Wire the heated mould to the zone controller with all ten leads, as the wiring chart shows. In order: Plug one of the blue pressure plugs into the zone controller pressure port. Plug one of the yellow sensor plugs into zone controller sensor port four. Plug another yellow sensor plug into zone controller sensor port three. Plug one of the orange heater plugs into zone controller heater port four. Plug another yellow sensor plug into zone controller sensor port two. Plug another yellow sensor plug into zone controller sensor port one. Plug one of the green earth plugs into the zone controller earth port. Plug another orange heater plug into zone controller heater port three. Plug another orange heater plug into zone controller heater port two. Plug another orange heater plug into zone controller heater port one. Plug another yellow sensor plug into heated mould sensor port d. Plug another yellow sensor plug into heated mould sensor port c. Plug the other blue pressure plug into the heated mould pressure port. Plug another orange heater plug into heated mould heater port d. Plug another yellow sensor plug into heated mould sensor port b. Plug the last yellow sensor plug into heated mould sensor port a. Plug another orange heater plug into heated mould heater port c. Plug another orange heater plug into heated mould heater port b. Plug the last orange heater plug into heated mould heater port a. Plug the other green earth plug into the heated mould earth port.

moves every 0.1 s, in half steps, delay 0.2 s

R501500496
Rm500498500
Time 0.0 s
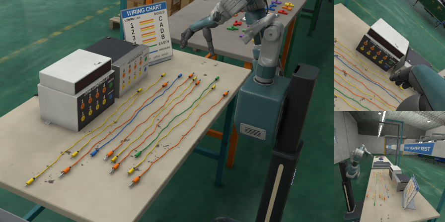C532 R539670627500600500410500543096t515488623i521606624m504606625r487607622l472604602e594640691

Ri498500500m500481499r500489501l500498501
Ri496500500m500456485r500458494l502476507
Ri495500500m502445462r502437467l506446496
Rm502459456r503449447l507439468
Ri498500500m502482469r502476456l505461455
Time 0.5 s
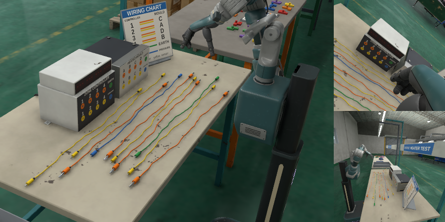C532 R539670627500600500410500543081t515488623i517606624m504561609r488563614l474577609e594640691

Rr501496479l501489465
Rm500499494l500501484
Rm500500495r500500498l500501494
R501496499r500501496l501500497
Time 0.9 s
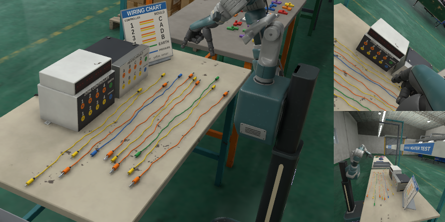C532 R539670627500600500410500543072t515488623i516605624m506544578r490539570l478539563e594640691

R501488499e500490500
R503478497r500500498e500476500
R501468496r500500499e500464500
R501460496e500460500
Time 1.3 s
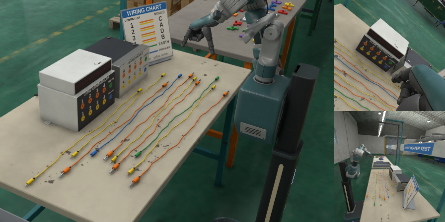C532 R539667627500600500410500543072t515488623i516605624m506544574r490540567l479539560e594637691

R501450496e500458497
R501448496e500458497
R501454496e499458499
R500460497e499458501
